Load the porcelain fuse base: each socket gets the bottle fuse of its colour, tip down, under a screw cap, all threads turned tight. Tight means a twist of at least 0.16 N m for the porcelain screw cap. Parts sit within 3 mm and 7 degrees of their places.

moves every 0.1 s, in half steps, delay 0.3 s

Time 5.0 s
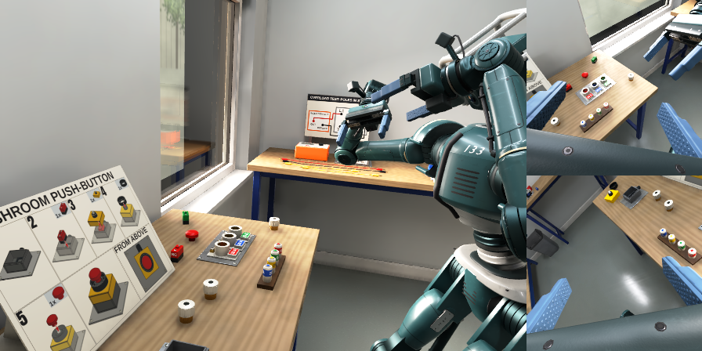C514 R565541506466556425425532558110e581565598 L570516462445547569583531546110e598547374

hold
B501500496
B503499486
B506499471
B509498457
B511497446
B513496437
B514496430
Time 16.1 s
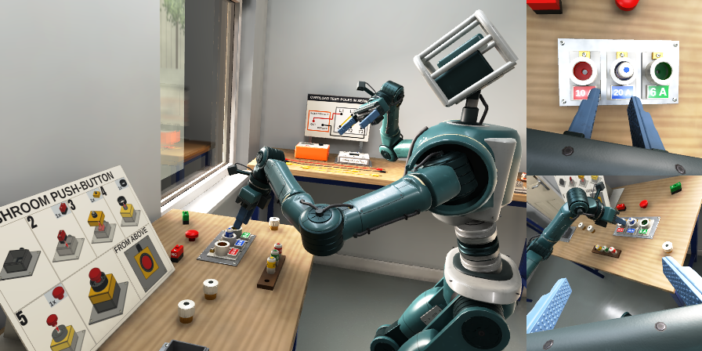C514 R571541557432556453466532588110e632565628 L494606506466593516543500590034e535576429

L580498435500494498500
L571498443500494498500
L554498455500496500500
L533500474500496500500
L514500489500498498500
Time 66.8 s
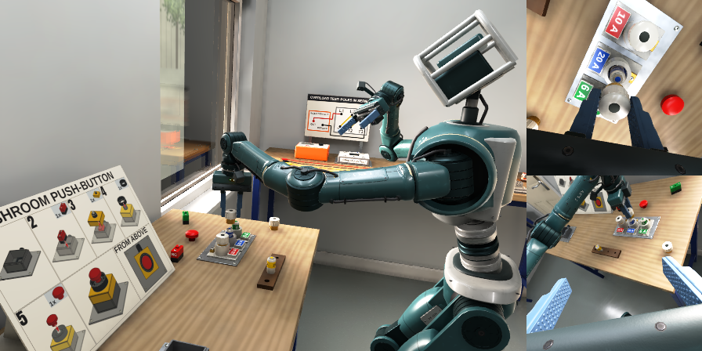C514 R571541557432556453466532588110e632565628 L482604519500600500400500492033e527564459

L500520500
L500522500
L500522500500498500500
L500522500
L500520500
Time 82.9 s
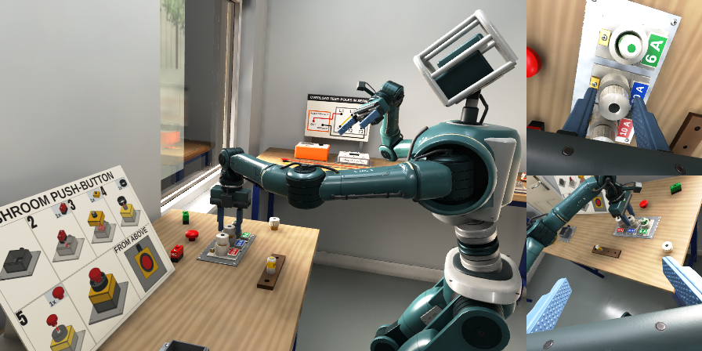C514 R571541557432556453466532588110e632565628 L482614517500600500600500500042e527561457

L500500500500388500500
L500502500500388500500
L500500500500388500500
L500500500500388500500
L500500500500386500500
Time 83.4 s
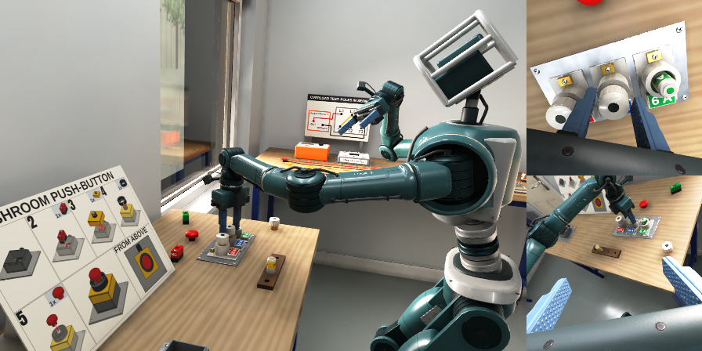C514 R571541557432556453466532588110e632565628 L481614517500600500550500586042e527563457

L500500500500388500500
L500500500500390500500
L500500500500396500500
L500500500500408500482
L500500500500444500500
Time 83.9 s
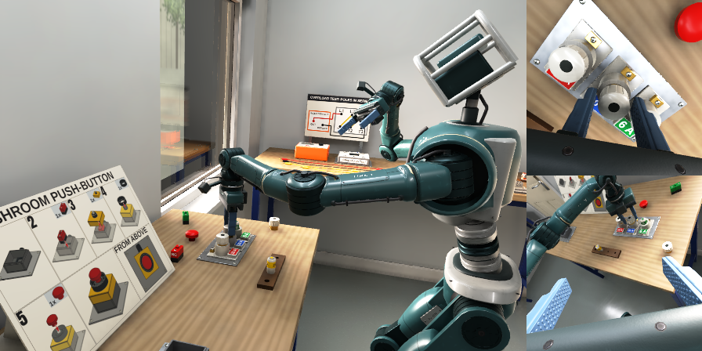C514 R571541557432556453466532588110e632565628 L481614517500600500451500587042e527565457

L500500500500486500500
L500500500500522500500
L500500500500548500500
L500500500500578500500
L500500500500600500500
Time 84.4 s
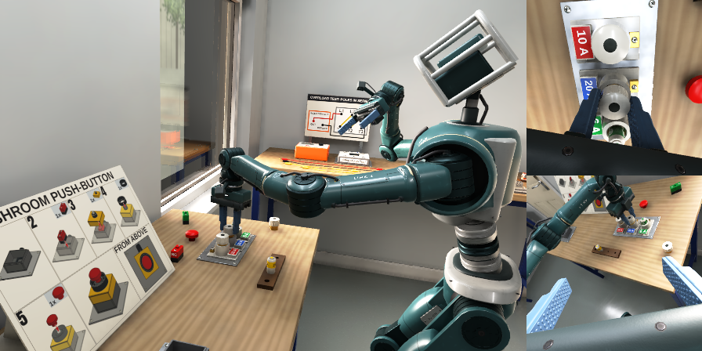C514 R571541557432556453466532588110e632565628 L482614517500600500415500553033e527565458

L500500500500610500500
L500500500500612500500
L500500500500612500500
L500500500500612500500
L500500500500614500500
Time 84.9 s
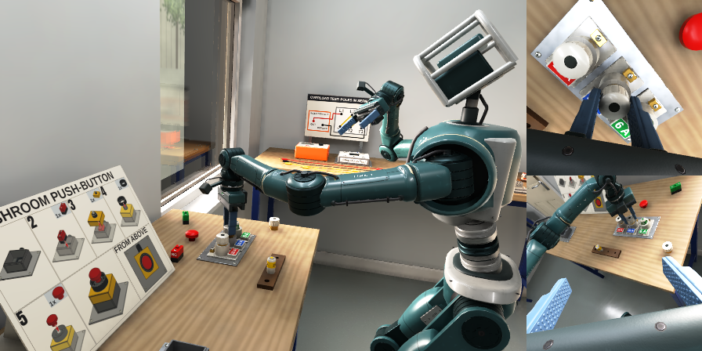C514 R571541557432556453466532588110e632565628 L482615517500600500481500598033e527564457

L498500500500614500500
L498500502500612500500
L500500502500612500500
L500500502500612500500
L500500502500612500500
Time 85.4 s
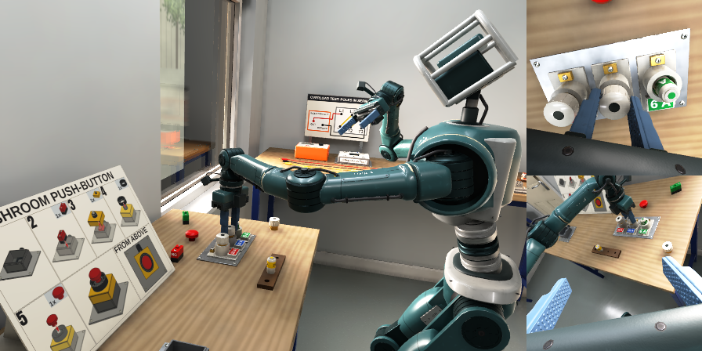C514 R571541557432556453466532588110e632565628 L482615517500600500575500566033e527562457

L500500502500612500500
L500500502500614500500
L500500502500614500500
L500500502500612500500
L500500502500612500500
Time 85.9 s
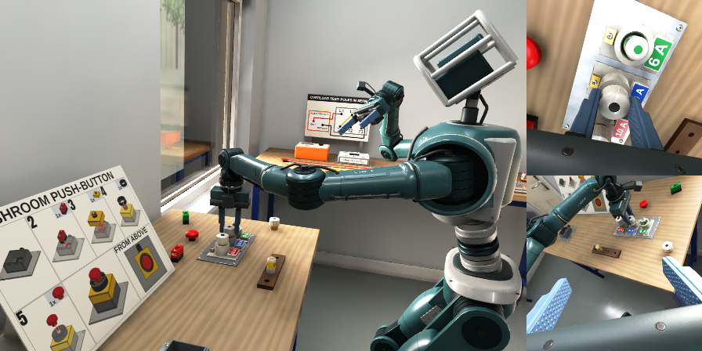C514 R571541557432556453466532588110e632565628 L482615517500600500595500468033e527561457

L500500502500612500500
L500500502500614500500
L500500502500610500500
L500500502500592500500
L500500502500570500500
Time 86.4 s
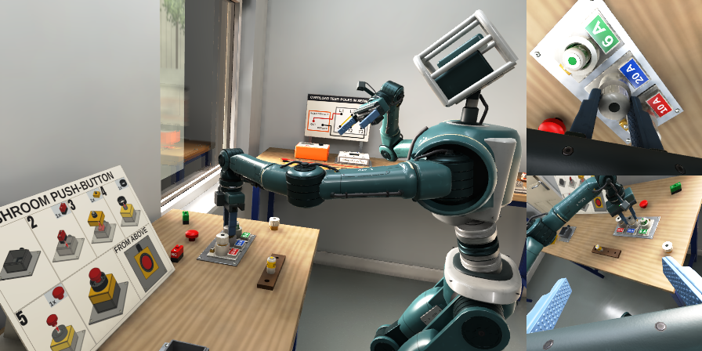C514 R571541557432556453466532588110e632565628 L482615517500600500520500402033e526560457

L500500502500542500500
hold
hold
hold
L500500502502534500500
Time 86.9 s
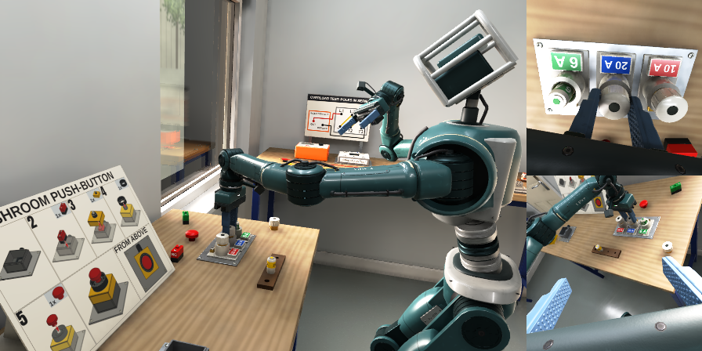C514 R571541557432556453466532588110e632565628 L481615517500600499459500409033e526559457

L500500502502562500500
L500500502500548500500
hold
hold
hold
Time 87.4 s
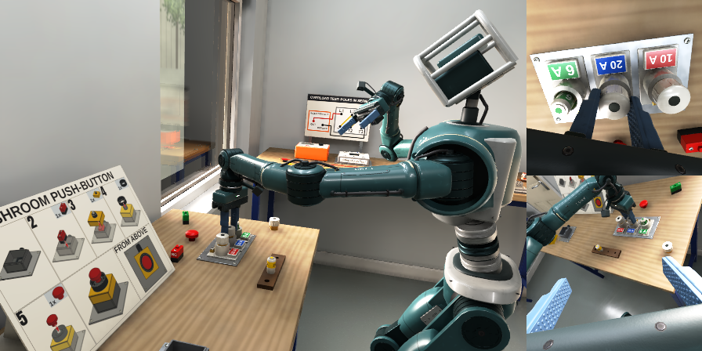C514 R571541557432556453466532588110e632565628 L481615517500600500436500423033e526559457

L500500500500504500513
hold
hold
hold
L500494500500488500506
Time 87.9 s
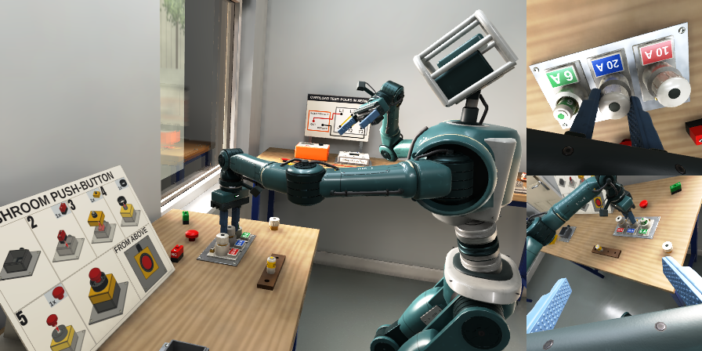C514 R571541557432556453466532588110e632565628 L482615517500600500434500425042e526559457

L500482500500464500500
L500468500500438500500
L502460502500416500500
L511462512500404500500
L524472523500400500500
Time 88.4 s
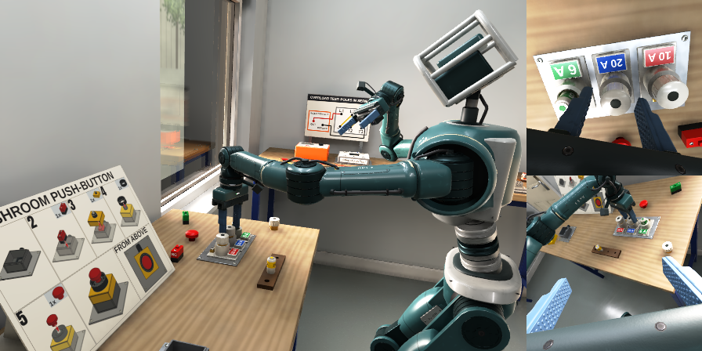C514 R571541557432556453466532588110e632565628 L482611517500600500454500411052e526557457

L537484539500402500500
L548494549500402500500
L553498556500400500500
L556500557502400500500
L556500559502400500500e506516536
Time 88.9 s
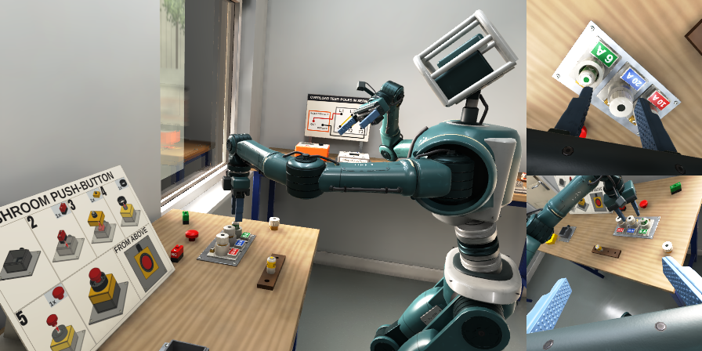C514 R571541557432556453466532588110e632565628 L489605525500600500541500409052e526556460

L556500557500400500500
L556502557500400498500
L556502557500400500500
L555512555500402500500
L555528555500402500500
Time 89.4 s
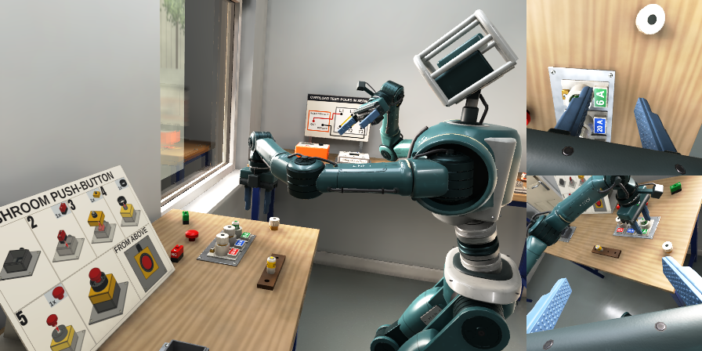C514 R571541557432556453466532588110e632565628 L504605540500600500598500478052e528559469

L548540549502414500500
L537540537502434500500
L521530522500458500500
L508514510500482500500
L502504502
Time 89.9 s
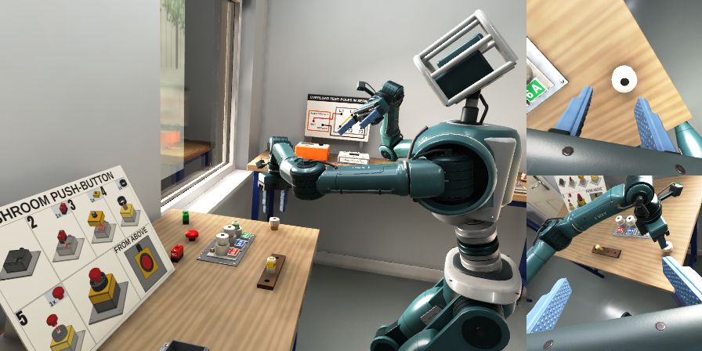C514 R571541557432556453466532588110e632565628 L517612554500600500583500555052e532564480

hold
hold
L493508504
L487516507
L491530506
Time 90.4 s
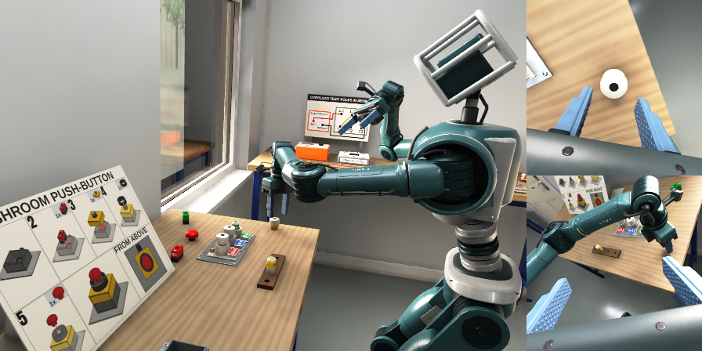C514 R571541557432556453466532588110e632565628 L518614555500600500579500562052e532565481

L497538503
L498530500
L500516500500500500473
L500508500
L500506500
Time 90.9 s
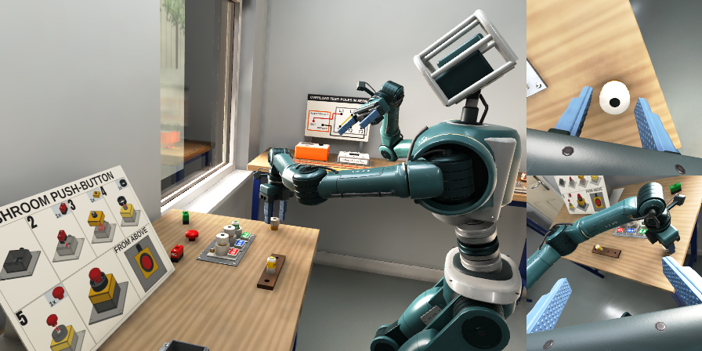C514 R571541557432556453466532588110e632565628 L517621556500600500579500562052e534568483

hold
hold
hold
hold
L500476500500480500500
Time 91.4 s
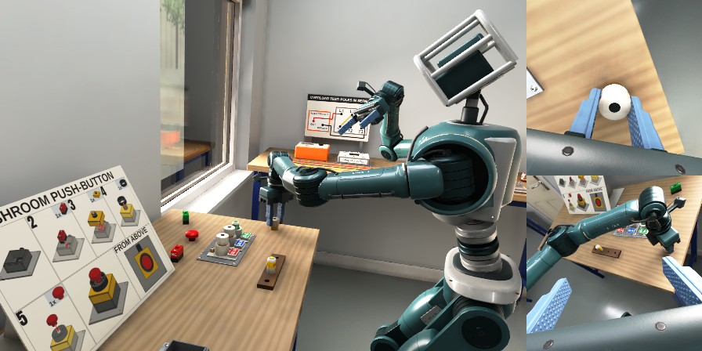C514 R571541557432556453466532588110e632565628 L517623556500600500579500562033e534568483

L500446500500456500500
L498418500500436500500
L496410499500422498500
L484426491500412498500
L469452480500408500500
L453478472500406500500
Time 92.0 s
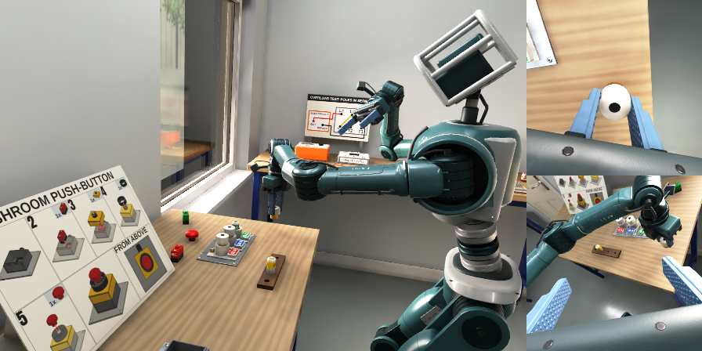C514 R571541557432556453466532588110e632565628 L516607556500600500545500589033e533562483

L446494469500406500500
L445502465500406498500
L445502465500406500500
L444502467498406500500
L444502467498406500500
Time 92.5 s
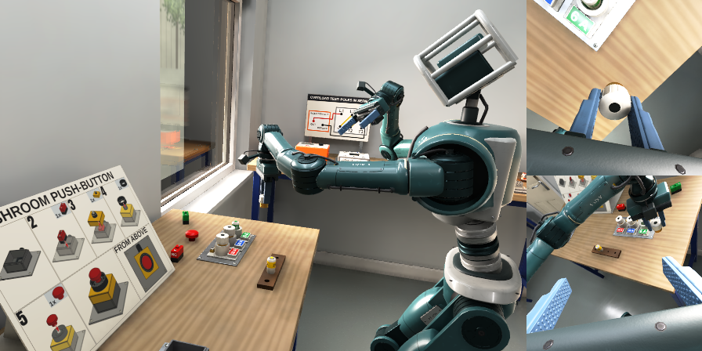C514 R571541557432556453466532588110e632565628 L504601549500600500460500592033e531559479

L446506467500406500500
L448510469500412500500
L457510475500430500500
L472506484500450502500
L486504491500474502500
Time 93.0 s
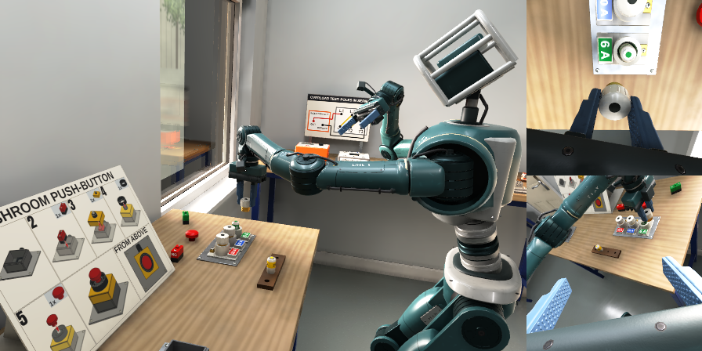C514 R571541557432556453466532588110e632565628 L490602540501600500404501529033e530559477

L495502497500492500500
hold
hold
hold
L500500500500500500500
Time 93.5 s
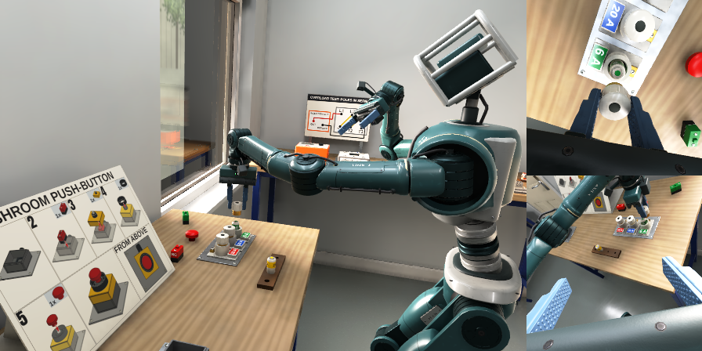C514 R571541557432556453466532588110e632565628 L485603537500600500400500506033e530558477

L500500492500492500500
L500502480500480500500
L498506474500476500500
L499510476500480500500
L498512484500486500500
L499516494
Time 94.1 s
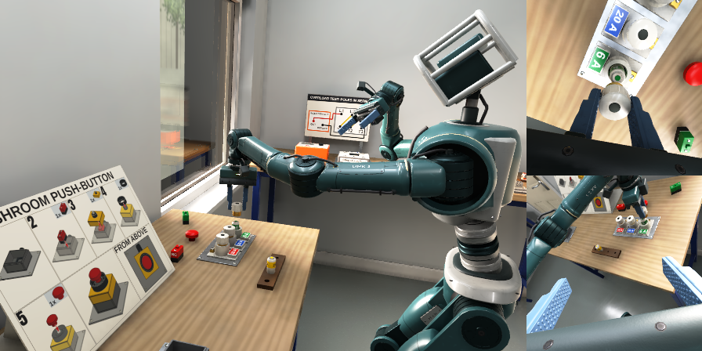C514 R571541557432556453466532588110e632565628 L485604534500600500400500494033e529560473

L500520498
L500522500
L500522500
L500522500e503520505
L500522500e503516503
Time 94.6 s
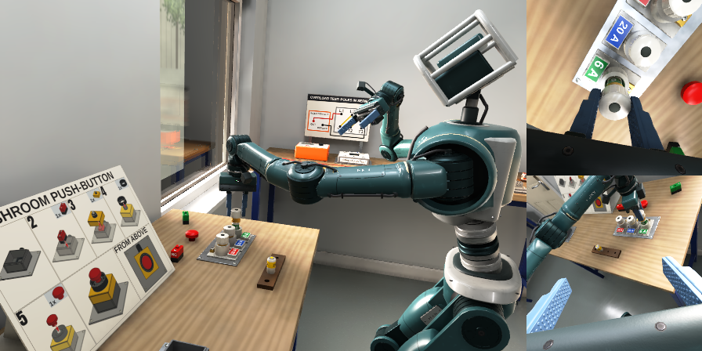C514 R571541557432556453466532588110e632565628 L485608532500600500401500488033e529563471

L500518500
L500510500
hold
hold
hold
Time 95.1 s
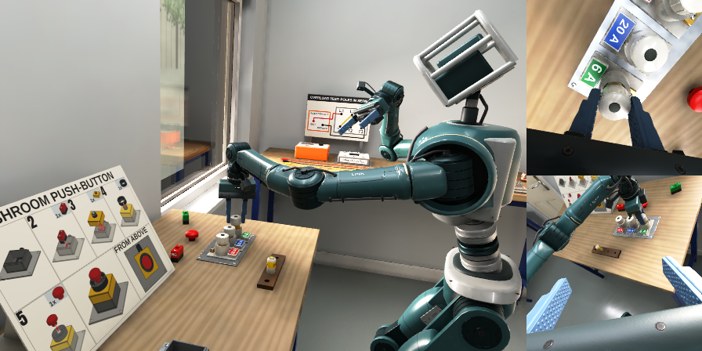C514 R571541558432556453466532588110e632565628 L485613532500600500401500488033e529565471

L502504498498546500500
L502504498498592500500
L502504498500612500500
L500502498500614500500
L500502498498614500500
L500502498498612500500
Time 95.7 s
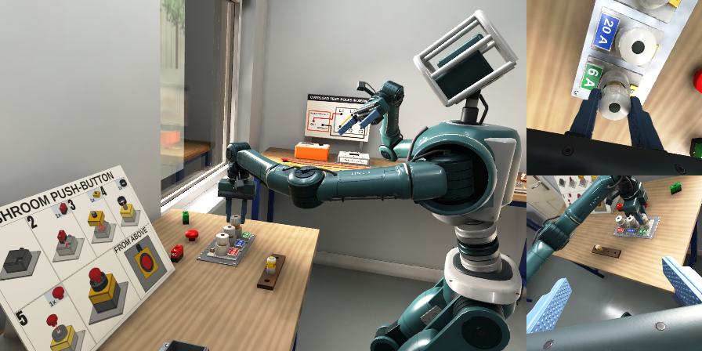C514 R571541557432556453466532588110e632565628 L485613532500600500405500531033e529564471

L498502498500612500500
L498500498500612500500
L498500500500612502500
L498500500500612502500
L496500501500614502500
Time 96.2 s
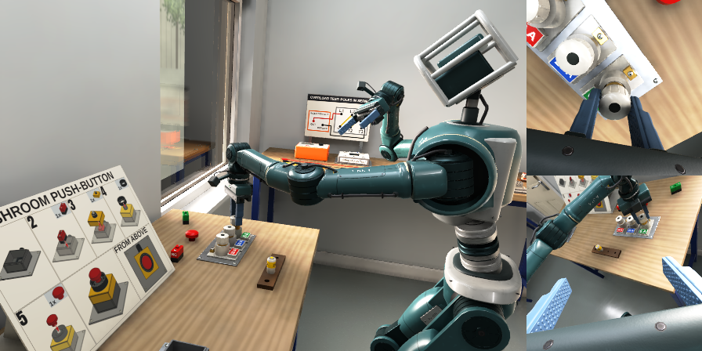C514 R571541557432556453466532588110e632565628 L486613532501600500479500598033e529562471

L496500501500614502500
L497500503500612502500
L497500503500612502500
L497500503502614502500
L497500503502614500500
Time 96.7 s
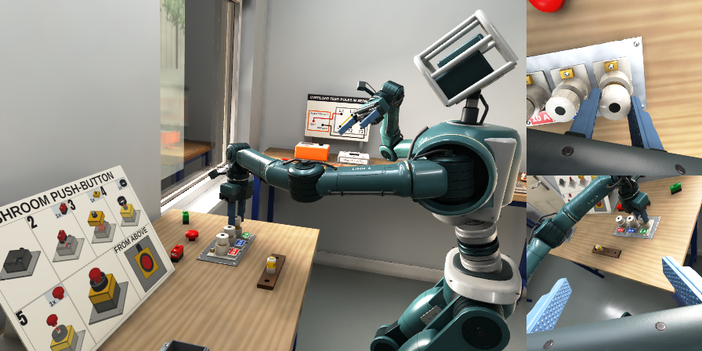C514 R571541557432556453466532588110e632565628 L485613532500600500574500567033e528561470

L499500504500612502500
L499500504500612502500
L499498504500612500500
L499498504500612500500
L501498504502614500500
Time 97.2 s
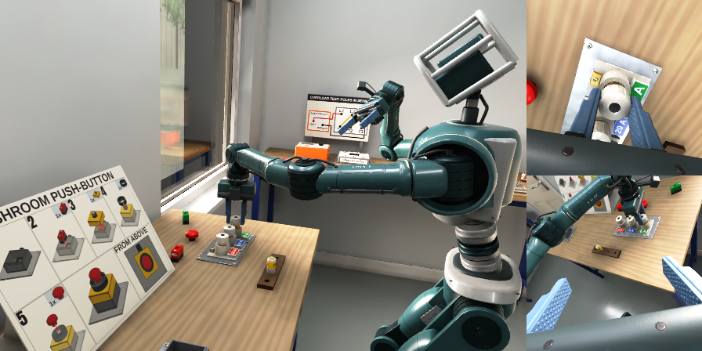C514 R571541557432556453466532588110e632565628 L485613532500600500595500469033e528559470

L501498504500614500500
L501498504500612500500
L501498504502610500500
L501498504500594500500
L502498502500572500500
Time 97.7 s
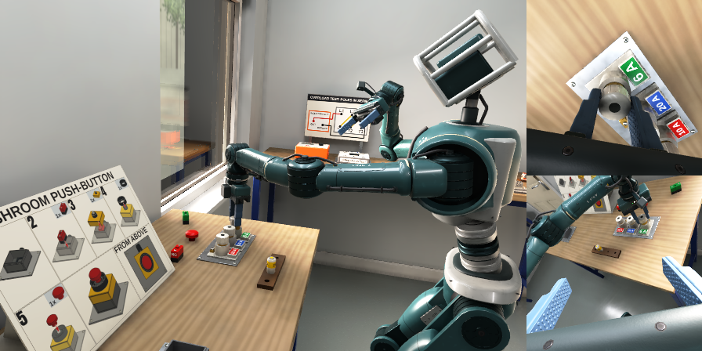C514 R570541557432556453466532588110e632565628 L485614532500600500521500402033e528558470

L502498502502542500500
hold
hold
L502498502500500500500
L502498502500498500510
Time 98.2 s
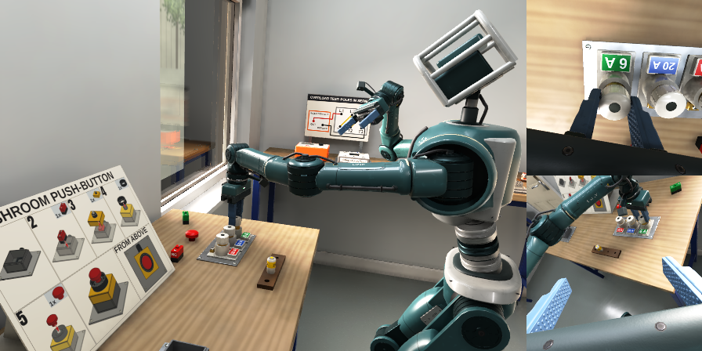C514 R570541557432556453466532588110e632565628 L485614532500600500458500409033e528558470

L502498502500488500509
L500498500500472500500
L498502498500438500500
L500502498500406500500e502510498
L502502500500390500500
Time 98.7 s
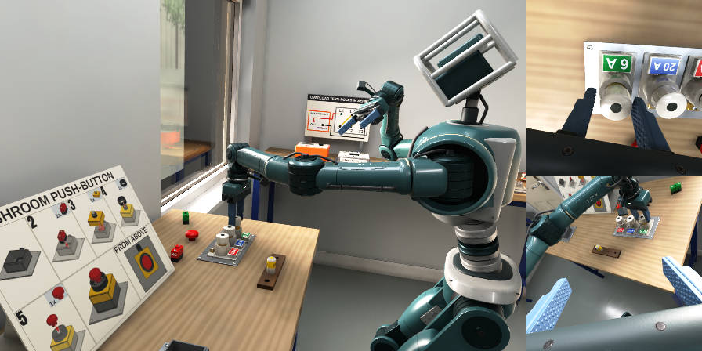C514 R571541557432556453466532588110e632565628 L485613532500600500466500406042e528558471

L500500500500388500500
L500500500500388500500
L500500500502388500500
L500500500502388500500
L500500498500388500500
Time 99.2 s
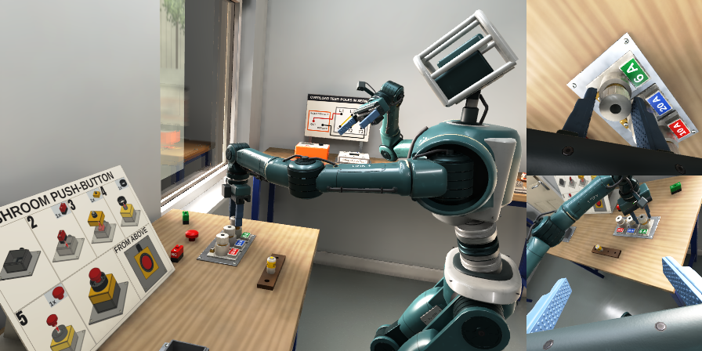C514 R571541557432556453466532588110e632565628 L485614532500600500558500419042e528559471

L500500500500388500500
L500500500500388500500
L500500500500388500500
L500500500500388500500
L500500500500388500500
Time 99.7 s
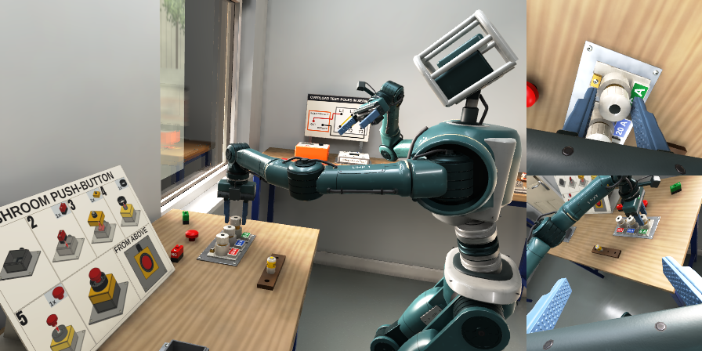C514 R571541557432556453466532588110e632565628 L485614532500600500600500510042e528560470

L500500500500388500500
L500500500500388500500
L500500500500386500500
L500500500500386500500
L500500500500388500500e503512503
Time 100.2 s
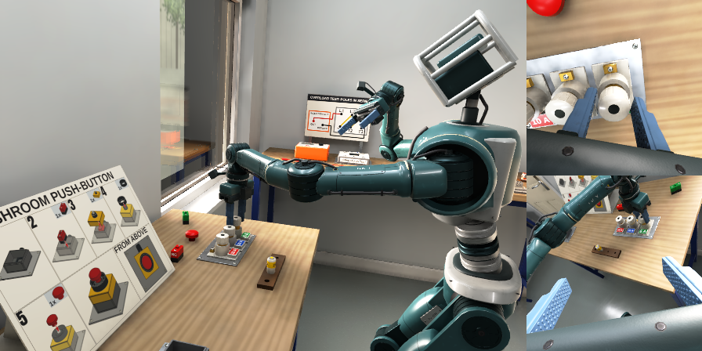C514 R571541557432556453466532588110e632565628 L485613532500600500542500591042e529561471

L500500500500388500500
L500502500500390500500
L500500500500398500500
L500500500500414500483
L500500500500450500500
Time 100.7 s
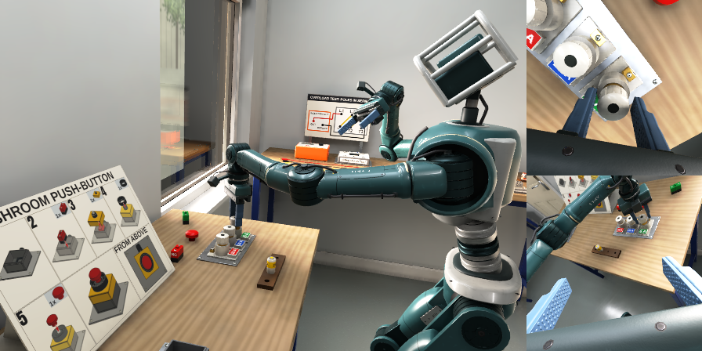C514 R571541557432556453466532588110e632565628 L485614532500600500443500582042e529564471

L500500500500488500500
L498500500502522500500
L498500500502548500500
L498500500500578500500
L498500500500602500490
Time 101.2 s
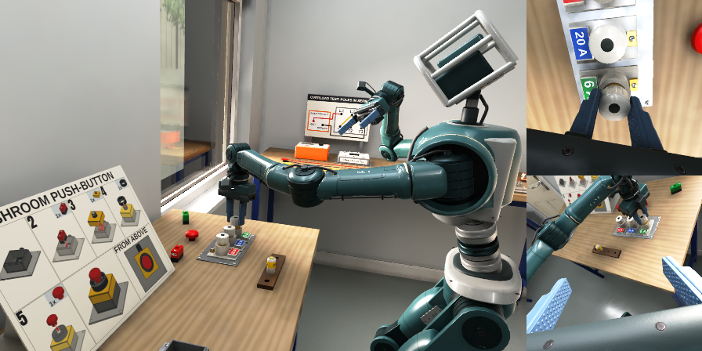C514 R571541557432556453466532588110e632565628 L485614532500600500419500559033e529564471

L498500500500612500500
L498500500500614500500
L498500500500614500500
L498500500500614500500
L498500502500614500500
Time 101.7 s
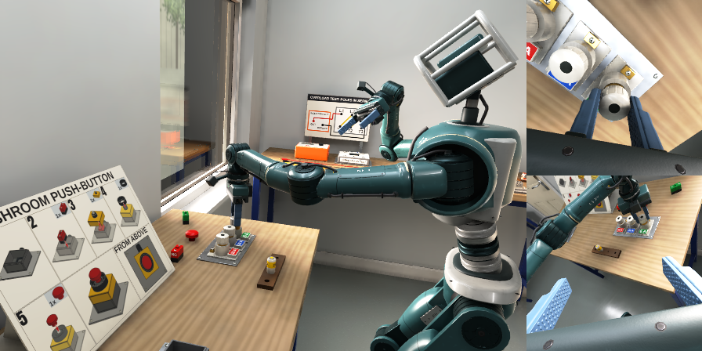C514 R571541557432556453466532588110e632565628 L485614532500600500494500600032e529563471

L498500502500614500500
L498500502500614502500
L498500502502614502500
L498500502502614500500
L498500502500614500500
